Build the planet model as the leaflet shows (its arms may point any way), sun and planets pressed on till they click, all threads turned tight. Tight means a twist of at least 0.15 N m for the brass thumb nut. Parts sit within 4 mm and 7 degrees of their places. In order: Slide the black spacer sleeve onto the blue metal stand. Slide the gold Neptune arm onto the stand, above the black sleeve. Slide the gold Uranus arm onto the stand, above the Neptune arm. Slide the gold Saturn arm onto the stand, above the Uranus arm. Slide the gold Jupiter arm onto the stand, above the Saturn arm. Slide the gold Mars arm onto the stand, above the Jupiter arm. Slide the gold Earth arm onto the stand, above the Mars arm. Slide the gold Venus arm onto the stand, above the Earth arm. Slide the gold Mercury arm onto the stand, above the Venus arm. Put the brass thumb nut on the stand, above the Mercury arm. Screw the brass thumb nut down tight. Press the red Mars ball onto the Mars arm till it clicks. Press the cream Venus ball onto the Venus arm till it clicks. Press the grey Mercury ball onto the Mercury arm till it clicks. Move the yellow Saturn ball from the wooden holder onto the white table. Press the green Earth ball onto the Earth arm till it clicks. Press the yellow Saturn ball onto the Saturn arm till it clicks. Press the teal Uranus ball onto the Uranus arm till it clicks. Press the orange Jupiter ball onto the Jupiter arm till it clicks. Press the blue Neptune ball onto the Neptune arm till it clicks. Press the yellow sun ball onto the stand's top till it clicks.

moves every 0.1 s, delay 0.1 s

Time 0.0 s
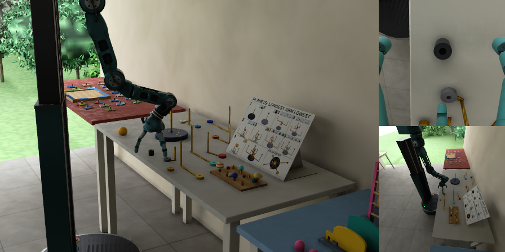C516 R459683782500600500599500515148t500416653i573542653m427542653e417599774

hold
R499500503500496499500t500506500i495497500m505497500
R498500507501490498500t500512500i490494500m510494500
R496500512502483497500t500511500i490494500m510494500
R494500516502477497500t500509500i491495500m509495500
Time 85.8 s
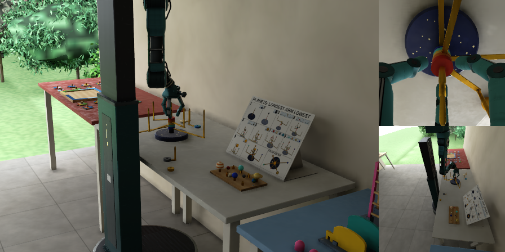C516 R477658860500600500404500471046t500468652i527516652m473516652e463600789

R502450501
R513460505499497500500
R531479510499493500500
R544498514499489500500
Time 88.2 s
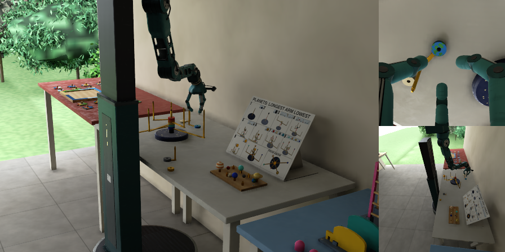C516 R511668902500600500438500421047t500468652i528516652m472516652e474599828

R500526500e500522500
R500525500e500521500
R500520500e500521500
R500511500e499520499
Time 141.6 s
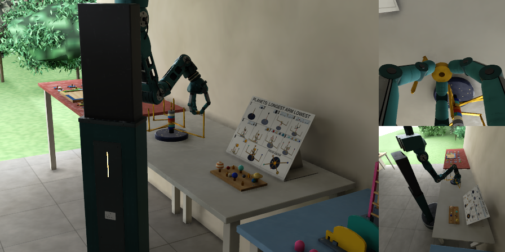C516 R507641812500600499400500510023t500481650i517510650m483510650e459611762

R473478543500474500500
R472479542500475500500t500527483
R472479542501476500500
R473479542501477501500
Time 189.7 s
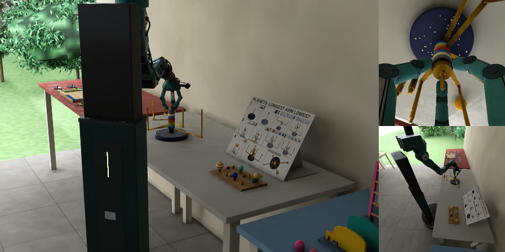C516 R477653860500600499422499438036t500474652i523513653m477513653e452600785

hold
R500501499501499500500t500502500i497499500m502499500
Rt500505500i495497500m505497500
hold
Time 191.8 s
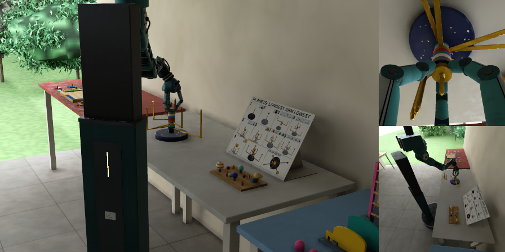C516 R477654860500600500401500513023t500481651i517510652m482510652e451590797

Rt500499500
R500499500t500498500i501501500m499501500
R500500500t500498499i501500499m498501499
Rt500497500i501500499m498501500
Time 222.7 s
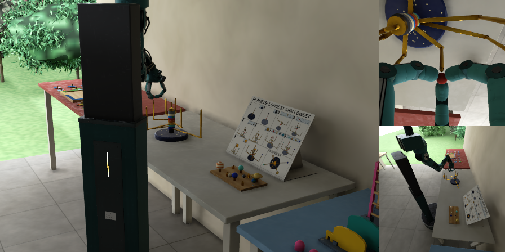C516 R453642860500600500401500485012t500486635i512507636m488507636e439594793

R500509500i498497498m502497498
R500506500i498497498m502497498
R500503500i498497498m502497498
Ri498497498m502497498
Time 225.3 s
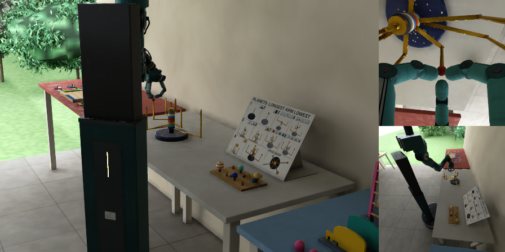C516 R453640860500600500401500485010t500486637i512507637m488507637e439594793

Rt500505500i495497500m505497500
Rt500505500i495497500m505497500
Rt500505500
R500502500t500502498i496498497m504498497
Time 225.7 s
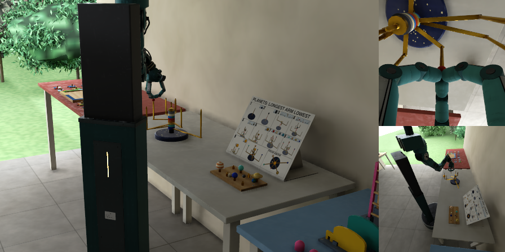C516 R453640860500600500401500485000t500492637i507504638m493504638e439594793

R500504501499500500500t500503497i495497496m505497496
R499506501
R500507501
R500508500i495497497m505497497
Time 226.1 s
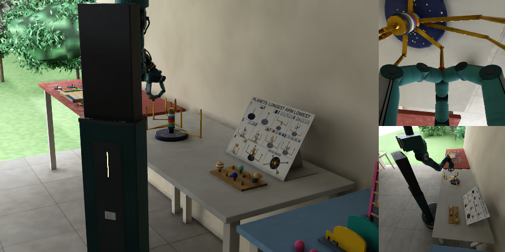C516 R453641861500600499401500485000t500492636i507504637m493504637e439594793

R500510500t500506497i491495494m509495494
R500511501t500513491i482490485m518490485
Rt500518485i475486475m524486475
Rt500518485i475485474m525486475
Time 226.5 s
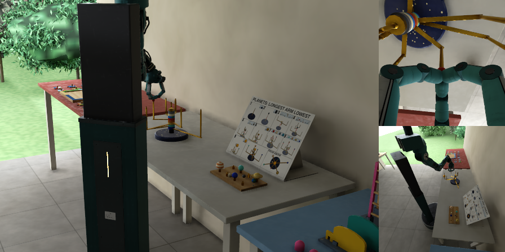C516 R453642861500600500401500485000t500493635i507504636m494503636e439594794

Ri475486475
hold
R500502500t500515488i478487479m521488479
R500489500t500504495i491495490m509495490
R503478496t500490500i507504498m493504498
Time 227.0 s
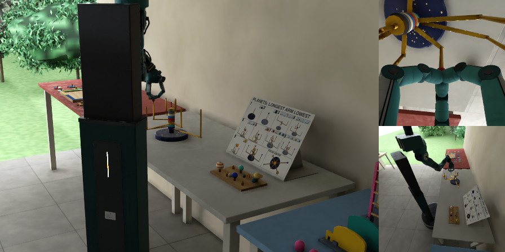C516 R453640860500600499401500485000t500494635i506503636m494503636e439594793

R509473486500502500500t500484502i513507500m487508500
R517482471500503500500m487507502
R524495461500504500500t500492502
R528507456500504500500
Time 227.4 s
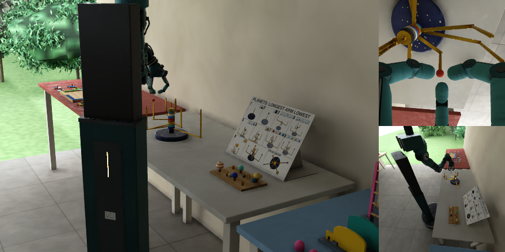C516 R459633850500600500401500489025t500478637i518510636m482510636e442599787

R528512456499505500500
R527514457499506500500
R527514457499506500500
R528514455499506500500
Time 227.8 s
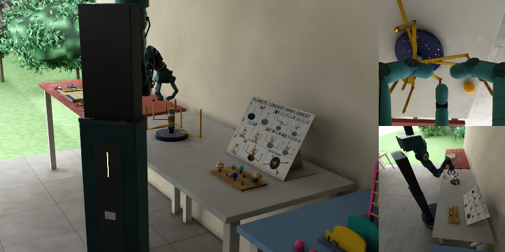C516 R471638831499600500400499497027t500478637i519511636m481511636e447609771

R528514456500507500500
R527514456500507500500
R527514456499507499500
R527514457499508499500
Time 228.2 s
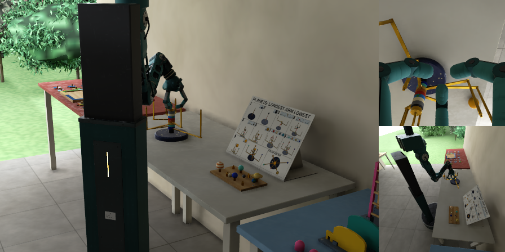C516 R482644811499600500400499507027t500478637i519511636m481511636e449614755

R527514457499508500500
R528514456500508500500
R528514456500508499500
R527513456499508499500
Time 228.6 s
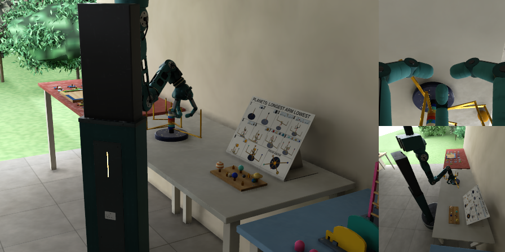C516 R494650792499600500402499519027t500478637i519511636m481511636e447616742

R527513456499508499500
R527514456500508499500
R527514457500508499500
R528513457499508499500
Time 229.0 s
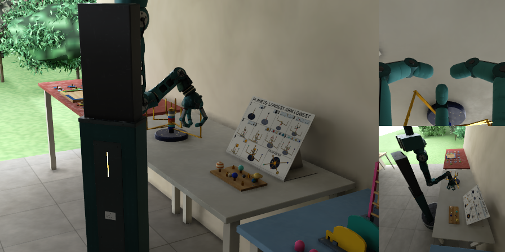C516 R505656773499600500405499531027t500478637i519511636m481511636e443617735

R528513457499507499500
R528514456499507499500
R528514456499508500500
R528513457500507499500
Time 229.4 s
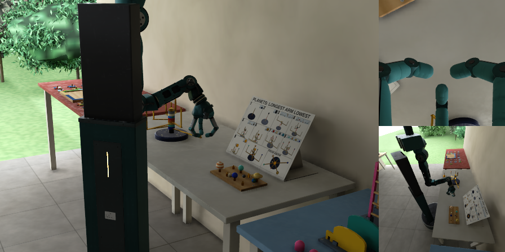C516 R515661756499600500408499540027t500478637i519511636m481511636e442617735

R528513457500507499500
R528514456499507499500
R529513456499506499500
R529514456499505499500
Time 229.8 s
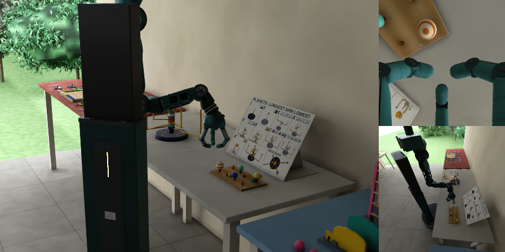C516 R528668735499600501414499550027t500478637i519511636m481511636e448616736

R529515457499505499500
R526516460499505499500
R523518465499504499500
R517519474499503500500
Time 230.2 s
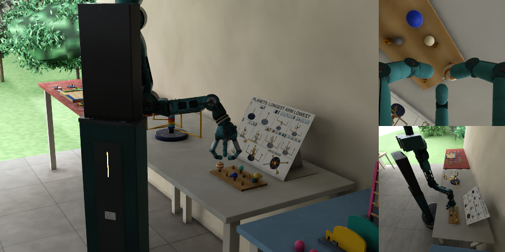C516 R539675718499600500417499556027t500478637i519511636m481511636e459615734

R511518485
R506513494
R502506498
hold
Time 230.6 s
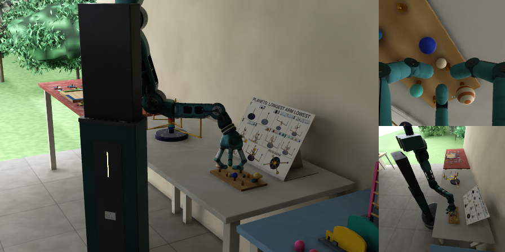C516 R541681713499600500418499557027t500478637i519511636m481511636e463614732

hold
hold
R500507501500501499500
R500515501500501498500
R500518500
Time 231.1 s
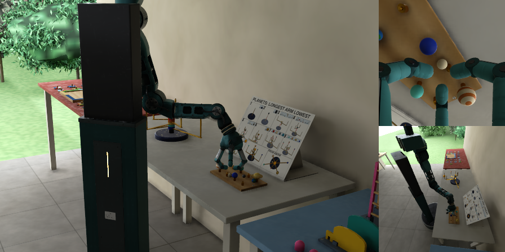C516 R541683713500600500419500558027t500478637i519511636m481511636e463614732

R500517500
R500514500
R500511500
R500506500
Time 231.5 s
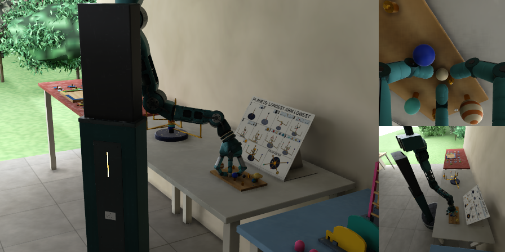C516 R542690713501600500419501558027t500478637i519511636m481511636e464614732

R500502500
hold
hold
Rt500506500i496498500m504498500
hold
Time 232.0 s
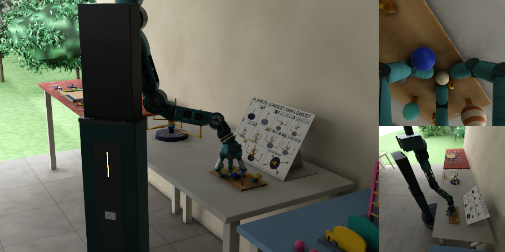C516 R542691713501600500419501558025t500479637i518510636m482511636e464614732

Rt500506500i496498500m504498500
Rt500504500i496498500m504498500
Rt500504500i496498500m504498500
Rt500499500i499500500m501500500
Rt500500498i497499498m503498498
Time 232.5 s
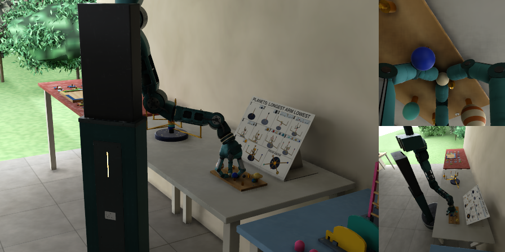C516 R542690713501600500419501558015t500485637i514508637m486508637e464614732

Rt500502497i496498496m504498496
R500496500i496498497m504498497
R500487500500500501500t500503499
R497477504501499501500
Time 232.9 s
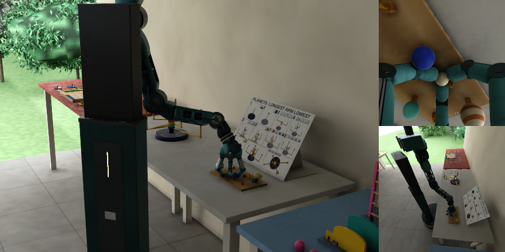C516 R542688713500600500419500558014t500485636i513508635m486508636e464614732

R492469510501496501500
R483469520500492500500
R475474530500490500500
R469480538500488501500
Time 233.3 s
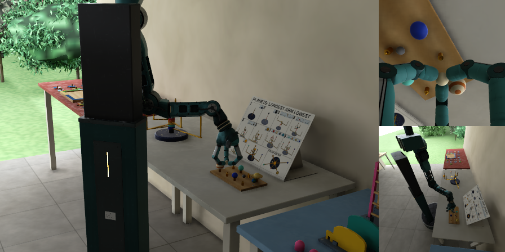C516 R537677720500600500414500552014t500485636i513508635m486508636e458615734

R467484540500486501500
R465487541500485500500
R466487541501484500500
R466487540501483501500
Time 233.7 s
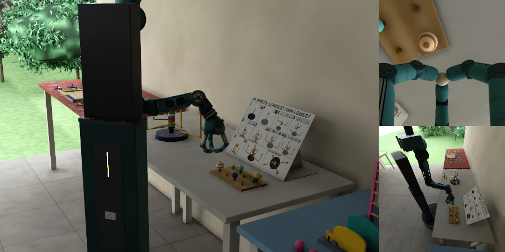C516 R521669739500600499405501530014t500485636i513508635m486508636e439617734

R466487540501482501500
R466488541501481501500
R466488541501481501500
R466487541500480501500
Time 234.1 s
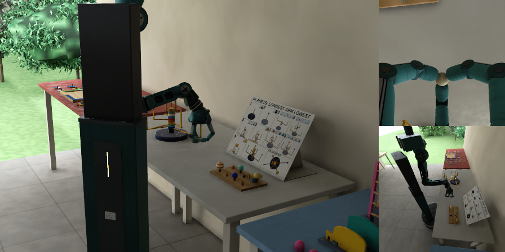C516 R507663756500600500400500503014t500485636i513508635m486508636e430616729

R466487542500479501500
R466487541501479501500
R464487540501478501500
R463487538501478501500
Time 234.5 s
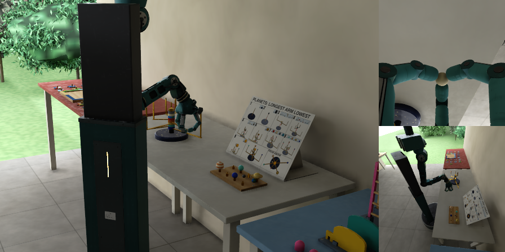C516 R492658774500600499404500472014t500485636i513508635m486508636e431615723

R461487536501478501500
R459486534501478501500
R456486531501477501500
R454486528501477501500
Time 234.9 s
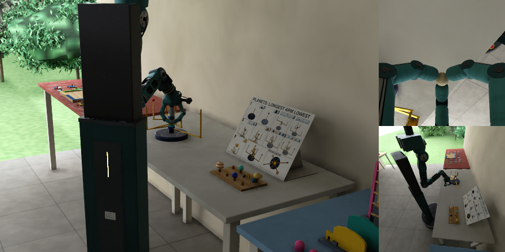C516 R475652788501600499418500443014t500485636i513508635m486508636e437615720

R453486525500477501500
R452486522500477501500
R450486518500477501500
R448486515501478501500t500503498i497497498m503497498
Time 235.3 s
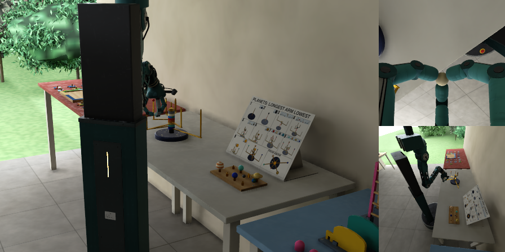C516 R455645797501600499442500419014t500485636i513508635m486508636e442616724

R447487512500478501500i497497499m503497499
R447487510500479502500
R447486509500479502500i497497498m503497498
R447486509500479501500i497497498m503497498
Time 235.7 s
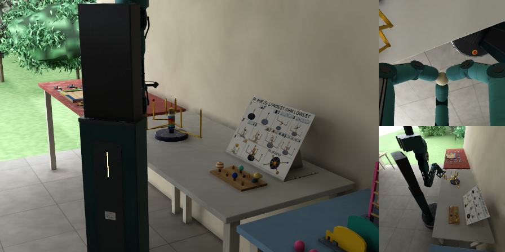C516 R433640802501600500470500405014t500486636i513508636m486508636e444617732

R447487509500480501500i497497498m503497498
R447487509500481501500i497497498m503497498
R447487508500482501500i497497498m503497498
R447486508499483501500i497497498m503497498
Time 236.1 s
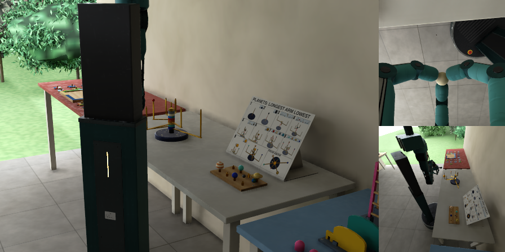C516 R411634806501600500498500400014t500486636i513508636m486508636e438616743

R447486508499484501500i497497498m503497498
R447487508500485501500i497497498m503497498
R447487508500485501500i497497498m503497498
R450490507500487501500i497497498m503497497
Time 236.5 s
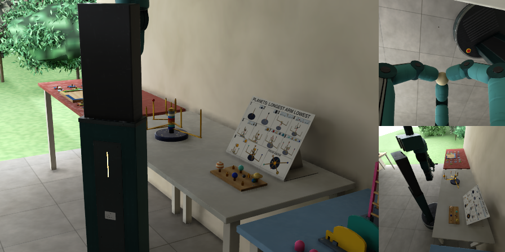C516 R391629809501600500518499402014t500486636i513508636m486508636e428614752

R455495506500490501500i497497498m503497497
R465502505500492501500i497497498m503497497
R477508503500495501500i497497498m503497498
R489509501500497501500i497497498m503497498
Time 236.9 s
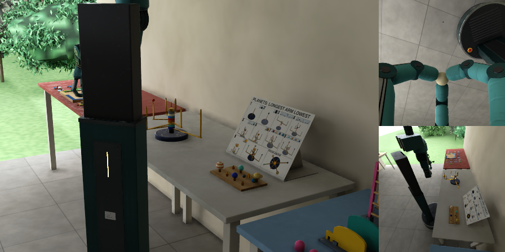C516 R372629812501600499533499405014t500486636i513508636m487508636e417609759

R497505501i497497498m503497498
Ri497497498m503497498
Ri497497498m503497498
R500500500i497497498m503497498
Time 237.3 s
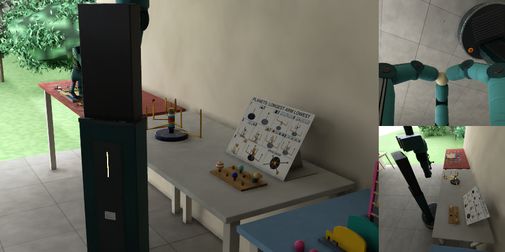C516 R371630812500600499534499406014t500486636i513508636m486508636e417609759

Ri497497498m503496498 B501500497
Rt500502499i497496498m503496498 B505500489
Ri497496498m503496498 B511500477
Ri497496497m503496497 B517499464
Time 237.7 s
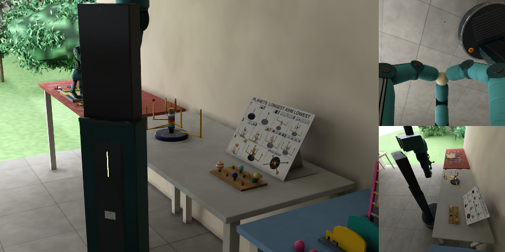C516 R375630815500600500531500405014t500485636i513508636m487508636e419609761

R502501503500500500500i497496497m503496497 B522499452
Ri497496497m503496497 B526499443
R502500501i498497498m503496498 B530498436
Ri498497498m503496498 B533498428
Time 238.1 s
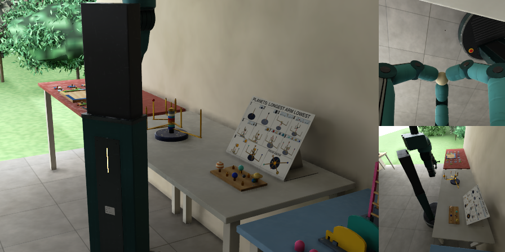C516 R396630835500600500515500401013t500485636i513508636m487508636e431609773

Ri498497498m503496498 B535497424
Ri498496498m503496498 B536497422
R502500501i497496498m503496498 B537497422
Ri498496498m503496498 B537497423
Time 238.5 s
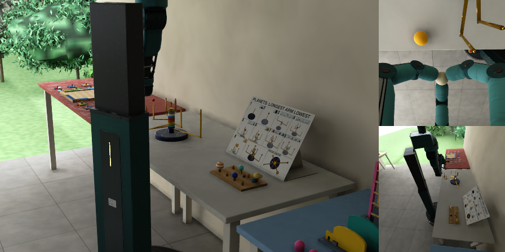C516 R426630853500600499495499400014t500485636i513508636m487508636e445609784

Ri498496498m503496497 B535497426
Ri498496498m503496497 B533498432
R499499498i498496498m503496497 B529498440
Ri498496498m502496498 B525498447
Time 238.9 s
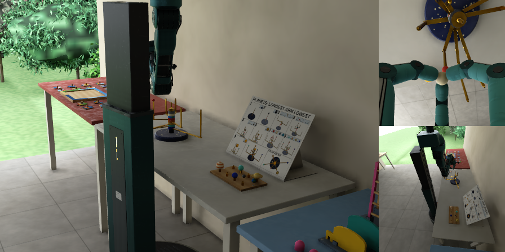C516 R466630866500600499471499404014t500485636i513508636m487508636e471609795

Rt500503499i498496498m502496498 B520499457
Ri498496498m502496498 B515499469
Ri498496497m502496497 B509499481
R498500500i498496498m502496497 B504499491
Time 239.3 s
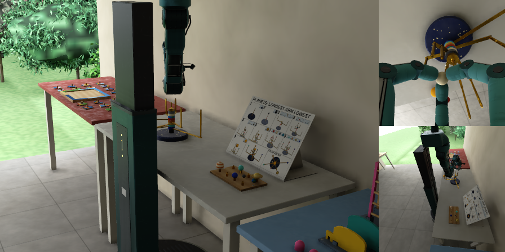C516 R484630868499600499462499408014t500485636i513508636m487508636e482609798

R497499500t500503498i498496498m502496497
Ri498496498m502496497
Ri498496498m502496498
Ri498496498m502496498
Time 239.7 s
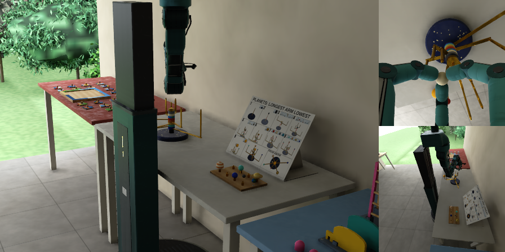C516 R483630868500600500462500408014t500486636i513508636m487508636e482609798

Ri498496498m502496498
Ri498496498m503496498
Ri498496498m503496498
Ri498496498m503496498
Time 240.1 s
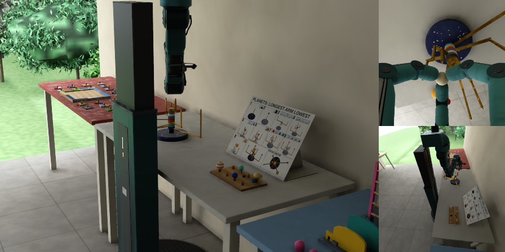C516 R484630868500600500462500408014t500486636i513508636m487508636e482609798

Ri498496498m502496498
R500501500i498496498m502496498 B500500500
R499504503500497500500i498496498m502496498
R496508505501493500500i498496498m503496498
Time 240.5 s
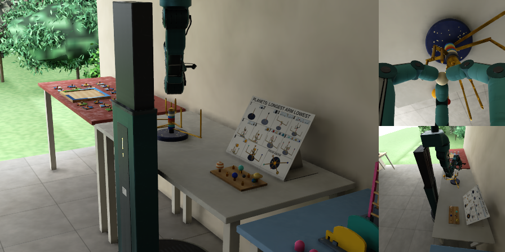C516 R483631869500600500463500407014t500486636i513508636m487508636e482609798

R495511507501490500500i498496498m503496498
R494513507500488500500i498496498m503496497
R495511507500490500500i498496498m502496497
R496509506500493500500i498496498m502496497
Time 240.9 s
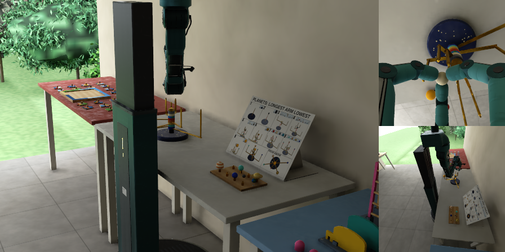C516 R481636872500600500478500402014t500486636i513508636m487508636e482610797

R498505503i498496498m502496498
Ri498496498m502496498
R500500500i498496498m502496498
Ri498496498m502496498
